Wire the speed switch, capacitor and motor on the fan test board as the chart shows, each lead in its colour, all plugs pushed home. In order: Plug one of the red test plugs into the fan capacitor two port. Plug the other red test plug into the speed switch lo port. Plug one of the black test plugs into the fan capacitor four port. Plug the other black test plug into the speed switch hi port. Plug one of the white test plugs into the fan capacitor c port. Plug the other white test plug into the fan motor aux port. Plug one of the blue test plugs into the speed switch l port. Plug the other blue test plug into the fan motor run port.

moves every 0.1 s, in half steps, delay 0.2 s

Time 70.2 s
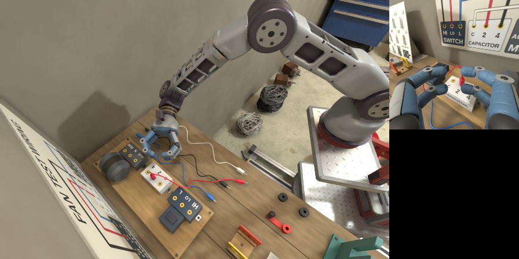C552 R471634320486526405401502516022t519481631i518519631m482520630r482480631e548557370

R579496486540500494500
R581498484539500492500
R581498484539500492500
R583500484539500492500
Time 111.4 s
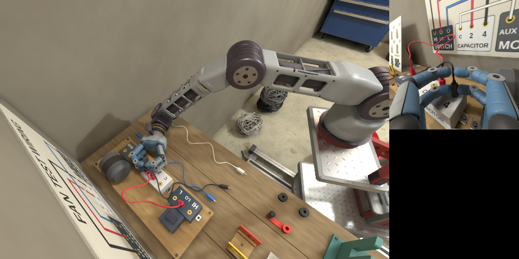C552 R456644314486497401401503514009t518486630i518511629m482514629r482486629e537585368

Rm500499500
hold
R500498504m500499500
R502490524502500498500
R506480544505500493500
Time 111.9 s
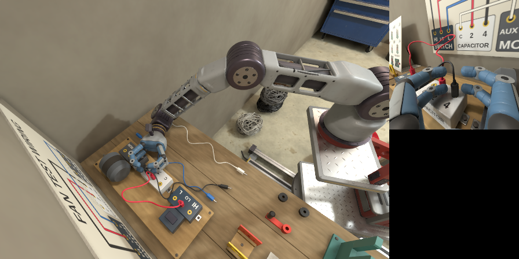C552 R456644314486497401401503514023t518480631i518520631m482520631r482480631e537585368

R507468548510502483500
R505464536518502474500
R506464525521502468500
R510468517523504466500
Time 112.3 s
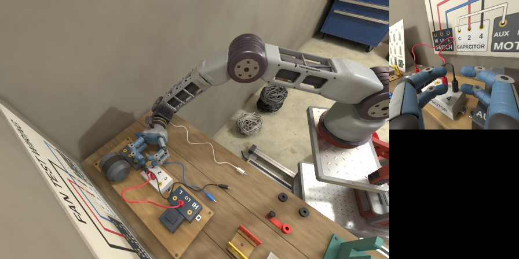C552 R457641320485501401401508515023t518481631i518520631m482520631r482480631e538580372

R517476510525506465500
R525480506525508465500
R530488499523508466500
R534492495523510466500
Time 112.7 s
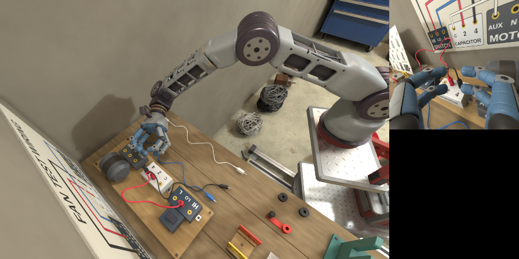C552 R458635324485517403405525519023t518481631i518520631m482520631r482480631e543566373

R536496495523510468500
R540494494525512467500
R539498492525514467500
R541498490525516469500
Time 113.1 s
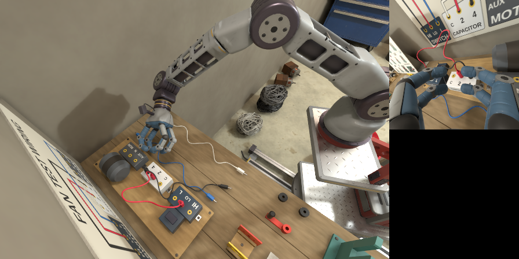C552 R464633324485536408415543531023t518481631i518520631m482520631r482480631e550553371

R543502488523516470500
R545500488523518470500
R543502488523520472500
R545502488523520472500
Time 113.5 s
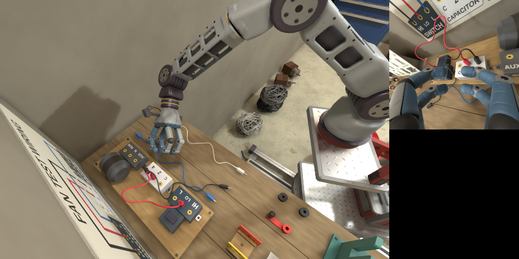C552 R474633323486555418432554549023t518481631i518520631m482520631r482480631e558541366

R545502486524522474500
R545502488526522473500
R545502488526524475500
R543504488526524475500
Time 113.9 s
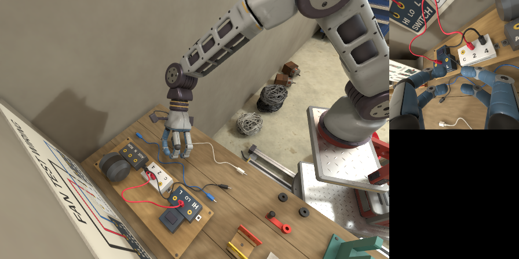C552 R483635321487570430452557566023t518481631i518520631m482520631r482480631e565532361

R545504486524526478500
R545504486524526478500
R545506488524528480500
R543508488526528481500
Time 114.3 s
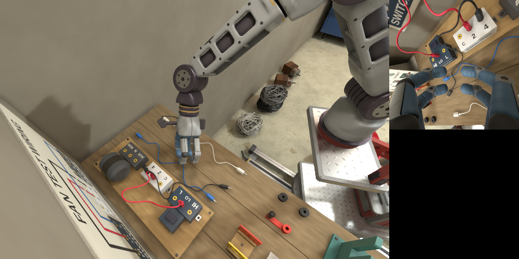C552 R492635319488583445473550582023t518481631i518520631m482520631r482480631e573525355

R545512488527530483500
R543514486525530484500
R543520488525530486500
R541524488527530487500
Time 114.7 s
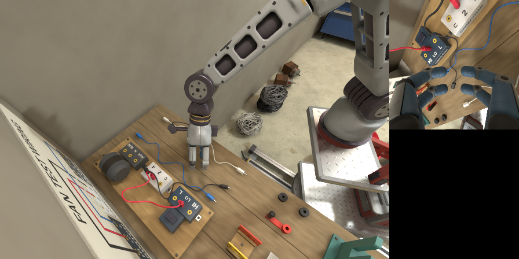C552 R501637317490592463497537593023t518481631i518520631m482520631r482480631e580520350

R543530488527532489500
R541538486525532490500
R539544488525532492500
R535548489525530494500
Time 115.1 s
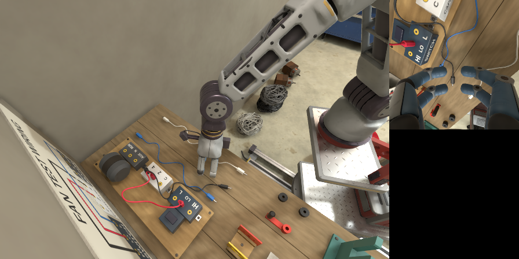C552 R509642315493598481520520596023t518481631i518520631m482520631r482480631e583519344

R529548491522526496500
R522542494516520496500
R512526497
R504512498
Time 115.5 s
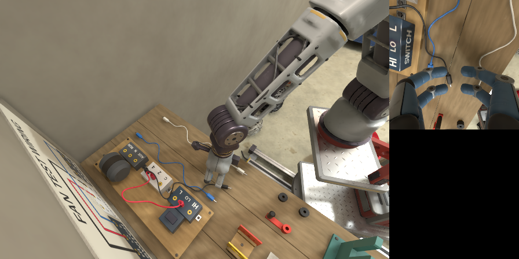C552 R516651313495600498539503592023t518481631i518520631m482520631r482480631e582521337

hold
hold
hold
R499514490500512500500
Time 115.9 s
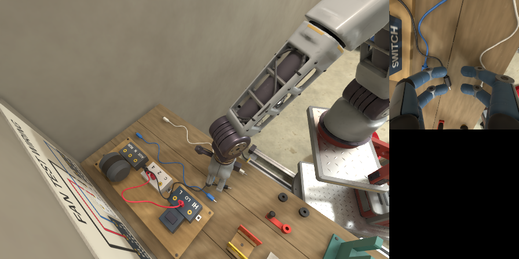C552 R518655312496600502544500590023t518481631i518520631m482520631r482480631e580523334

R498528482500522500500
R498538480500522500500
R501534486500516500500
R504524498
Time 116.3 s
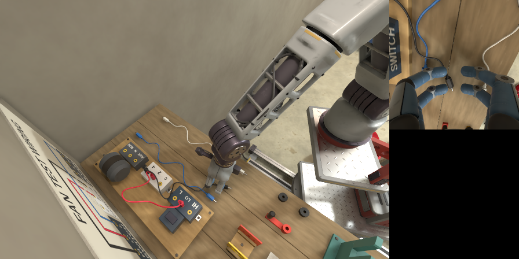C552 R518658311496600502550500587023t518481631i518520631m482520631r482480631e579525333

R507512507
R507506511
R505508506
R502516504
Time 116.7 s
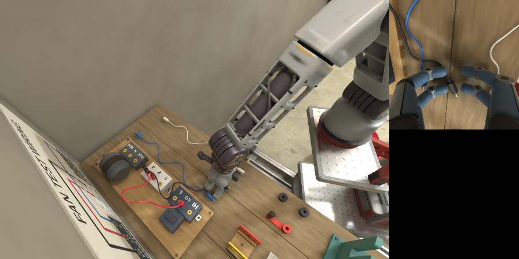C552 R518663310497600503556500583023t518481631i518520631m482520631r482480631e576527331

R500522502
hold
R502514502
hold
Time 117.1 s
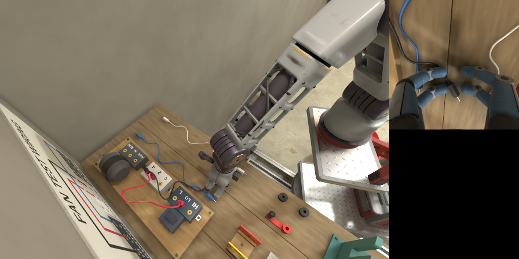C552 R519665311496600502556500583022t518481630i518520631m482520630r482481630e575528331

Rt500499502
Rm500500502
R502504502
R502490502r500499502
R502474502
R500460500t500499501
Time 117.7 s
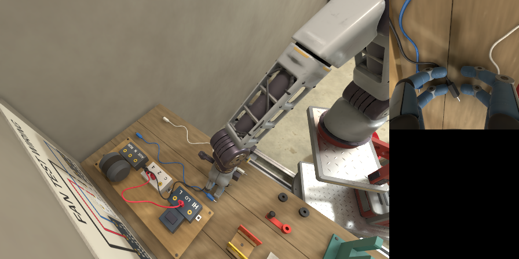C552 R519664311496600502556500583023t518481630i518519631m482519631r482480631e576528331

R500458500t500500499m500500499r500501499
R500466500
R500478500
R498486498
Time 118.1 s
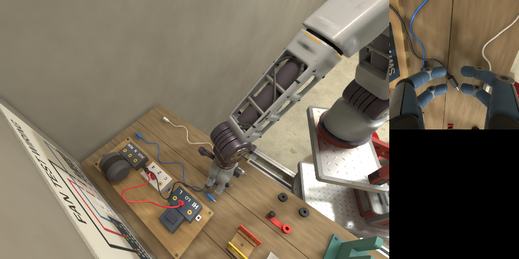C552 R519657311496600502556500583023t518480631i518519631m482519631r482480631e579524333

hold
R500498500
hold
hold
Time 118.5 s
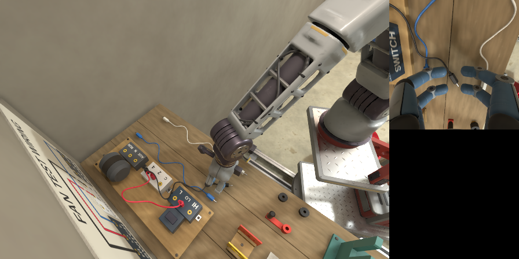C552 R519655311497600502556500583023t518480630i518519631m482519630r482481631e581523333

R500506498500490500500
R498514496500478500500
R497520494500470500500
R497520494500470500500
R497524494500476500500
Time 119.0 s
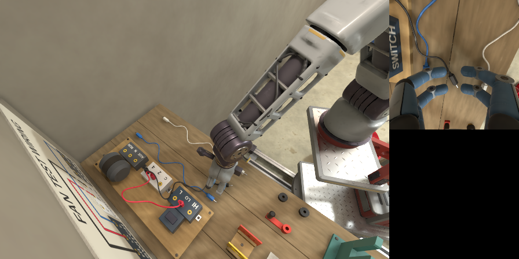C552 R519657310496600502548500588023t518480630i518519631m482519630r482481631e580524333

R498528498500482500500
R502522504500490500500
R505510512
R503506512
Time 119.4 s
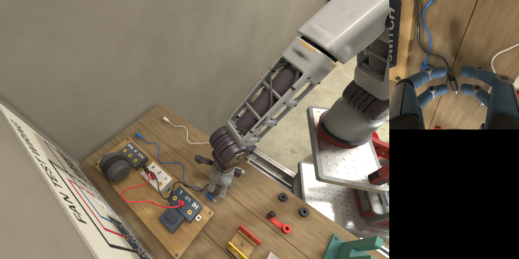C552 R518661309496600502533500594023t518480630i518519631m482519630r482481631e577526332

R503508508
R502516504
R500520502
R500516500
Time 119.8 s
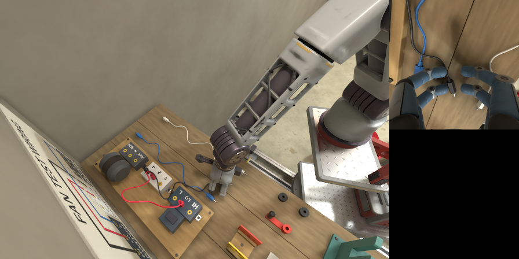C552 R519663311496600502533500594023t518480630i518519631m482519630r482481631e577527332

R500508500
Rt500500502m500500501r500499501
hold
Rt500499503
Rt500502502i500496500m500497501r500502501
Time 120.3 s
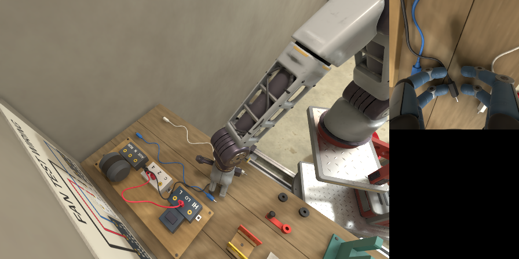C552 R519665311496600501533500594022t518481629i518519631m482519630r482481630e576527332

Rt500503502i500495500m500496501r500504501
Rt500499501i500495500m500496501
Ri500495500m500496501r500504501
Rt500497501i500495500m500495501r500505501
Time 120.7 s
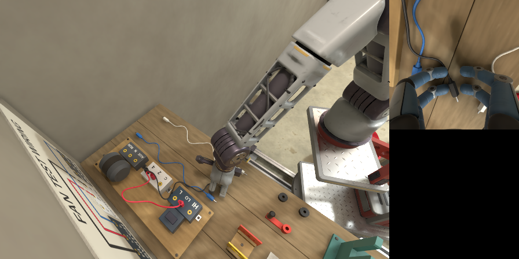C552 R519665311496600501533500594018t518483630i518517631m482517630r482483630e576527332

Ri500495500r500500501
Ri500495499m500501500
Ri500495500r500499500
Ri500495500
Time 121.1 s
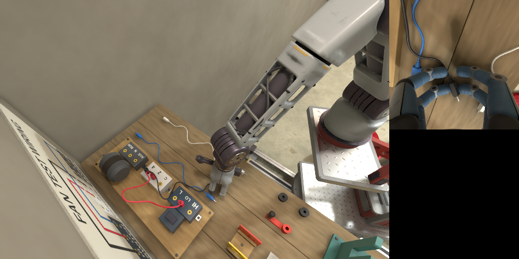C552 R519665311496600501533500594014t518482629i518512631m482514630r482485630e576527332

Ri500495500
Ri500495500
Ri500495500
Rt500502501i500498498m500498500r500502500
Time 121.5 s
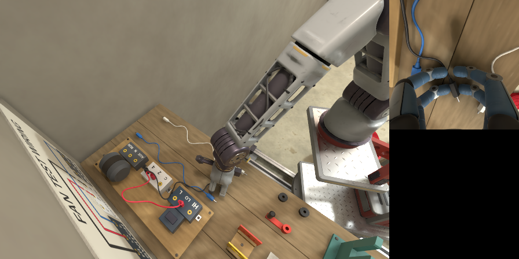C552 R519665311496600501533500594008t518482629i518505631m482515630r482485630e576528332

Rt500505500i500496496m500494498r500506498
Rt500508499i500493494m500490496r500510496
Rt500508498i500491494m500488495r500512495
hold
